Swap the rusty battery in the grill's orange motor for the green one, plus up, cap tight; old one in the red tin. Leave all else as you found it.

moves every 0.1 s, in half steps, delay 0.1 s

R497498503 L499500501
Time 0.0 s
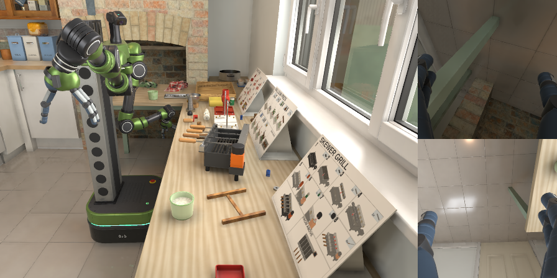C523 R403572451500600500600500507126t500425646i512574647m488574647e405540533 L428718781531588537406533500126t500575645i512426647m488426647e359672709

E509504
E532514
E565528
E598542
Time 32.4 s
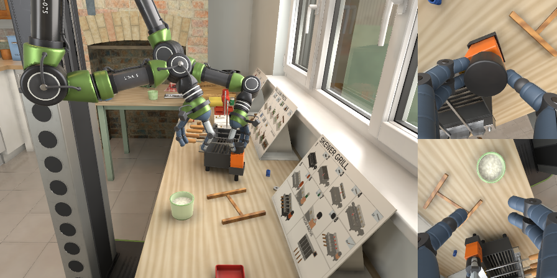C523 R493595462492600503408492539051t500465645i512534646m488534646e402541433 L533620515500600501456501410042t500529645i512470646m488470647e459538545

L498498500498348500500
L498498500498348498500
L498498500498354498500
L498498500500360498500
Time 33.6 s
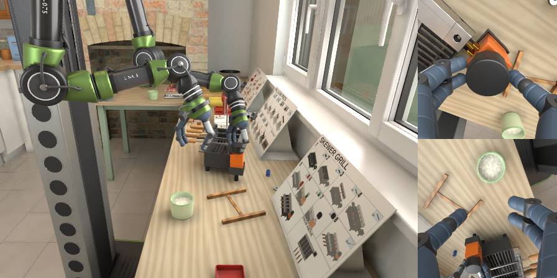C523 R493595462492600503408492539051t500465645i512534646m488534646e402541433 L533620515500600501527501404052t500535645i512466647m488466647e446542548

L500496498498650500500
L498496498498650500500
L496496500498650502500
L496496500500650502500t500501500i500499500
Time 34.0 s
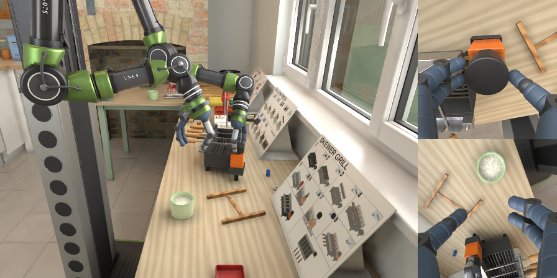C523 R493595462492600503408492539051t500465645i512534646m488534646e402541433 L533620515501600500446501416052t500535645i512466647m488465647e461537545

L496496500500650502500
L496496500500650502500t500501501
L496498500500650502500
L496498500500650502500
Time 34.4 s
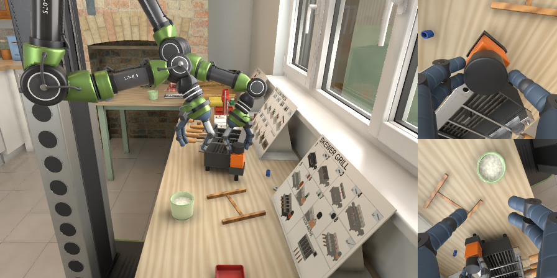C523 R493595462492600503408492539051t500465645i512534646m488534646e402541433 L533620515501600500401501484054t500536645i512465647m488465647e472532539

L496498500502650502500
L498496502502650502500
L496496502502650500500
L498498502502650500500
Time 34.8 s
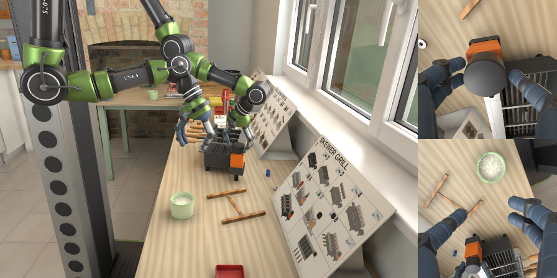C523 R493595462492600503408492539051t500465645i512534646m488534646e402541433 L533620515501600499422501562054t500536646i512465647m488465647e472531534

L496498502502636500500t500495500i500505500m500505500
L498498502502596500500
L498496502502554500500t500495500i500505500m500505500
L498498502t500494500i500505500m500499500
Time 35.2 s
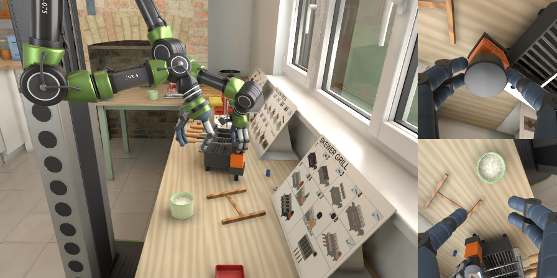C523 R493594462492600503408492539051t500465645i512534646m488534646e402541433 L533620515500600499471501596046t500532646i512469647m488468647e464534534

Lt500498500i500501500m500501500
Lt500488497i500509498m500510498
Lt500479493i500517496m500519496
Lt500473489i500522493m500523493
Lt500474490i500521494
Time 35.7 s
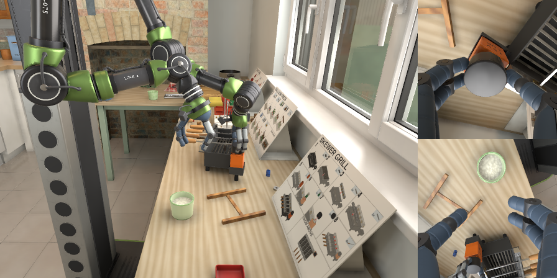C523 R493595462492600503408492539051t500465645i512534646m488534646e402541433 L533620515500600500474500597042t500529645i512470647m488469647e464535534

L498498500500498500500t500474490i500523493m500524493
L498498500500468500500
L498498500500422500500
L498498500500384500500
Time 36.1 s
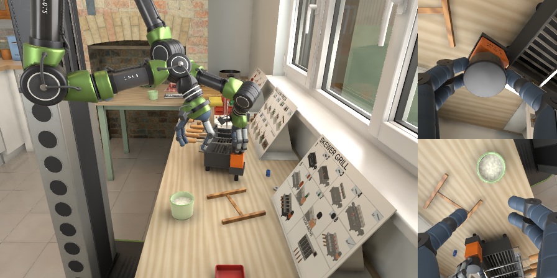C523 R493594462492600503408492539051t500465645i512534646m488534646e402541433 L533620515500600500466501594042t500528645i512470646m488469646e466534534

L498496500500362502500
L498496500500354502500
L498496500500352502500
L496496500500352502500
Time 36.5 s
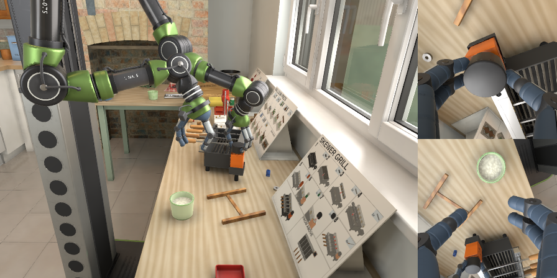C523 R493595462492600503408492539051t500465645i512534646m488534646e402541433 L533620515501600500417501555042t500529645i512470646m488469646e472531534

L496496502500352502500
L496496502498350502500
L496496500498350502500
L496496500498350502500
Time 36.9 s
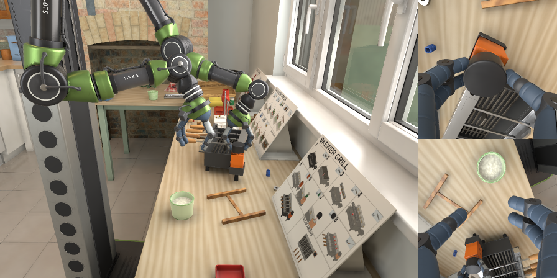C523 R493595462492600503408492539051t500465645i512534646m488534646e402541433 L533620515501600501406501466042t500528645i512470646m488469646e469533541

L496498500498350502500
L496498500498350502500
L496498500498350500500
L496498500498352500500
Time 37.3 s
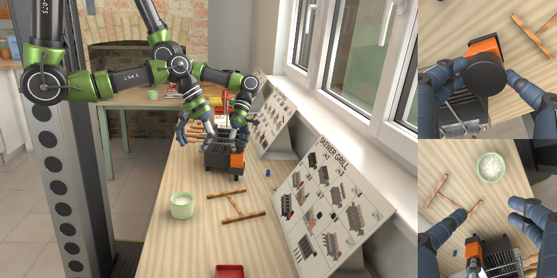C523 R493595462492600503408492539051t500465645i512534646m488534646e402541433 L533620515500600501462501408042t500528645i512470646m488469646e457539546

L496498500498352498500
L498498500498356498500
L498498502500360498500
L498492500500384498500
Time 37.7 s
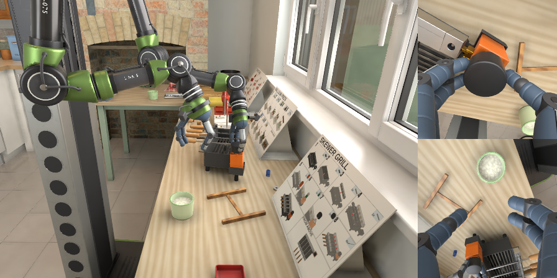C523 R493595462492600503408492539051t500465645i512534646m488534646e402541433 L533620515499600500541501409041t500529645i512470646m488469646e443542548

L498482500500424496500
L498462500
L500440500
L500434500
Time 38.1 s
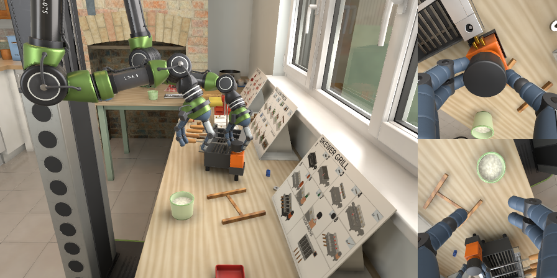C523 R493595462492600503408492539051t500465645i512534646m488534646e402541433 L533617515499600500574500433041t500529645i512470646m488469646e438543549

L500452500
hold
hold
hold
